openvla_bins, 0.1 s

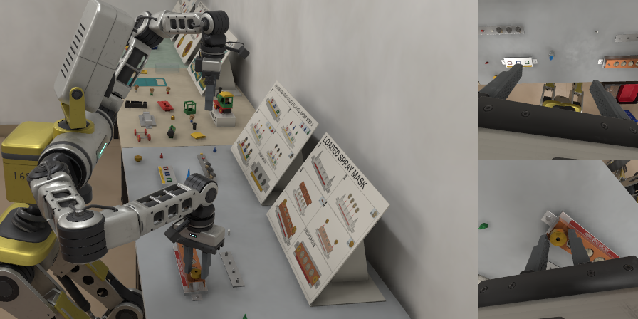R -98 255 1364, -7 91 41, -90 -23 37, 32. L -80 -167 1624, -8 91 41, -2 41 -91, 110. Base. Camera 864, 7 -91 -41

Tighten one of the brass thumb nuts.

128 128 128 131 90 112 92 128 128 128 128 128 128 255 128 128 128
